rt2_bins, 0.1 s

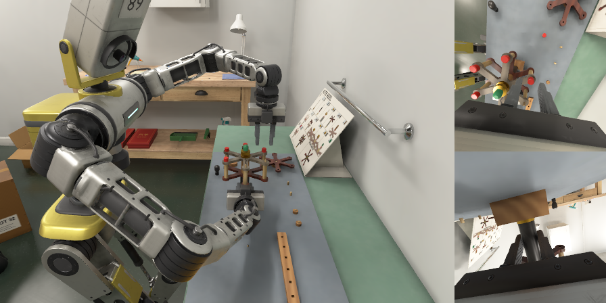R 411 116 844, 0 99 -14, -100 0 0, 29. L 471 151 997, 0 1 -100, 100 0 0, 33. Base. Camera 383 -717 1386, -3 90 -44, 100 3 0

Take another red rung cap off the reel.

0 128 128 128 128 128 128 255 128 128 122 128 128 128 179 128 128 128
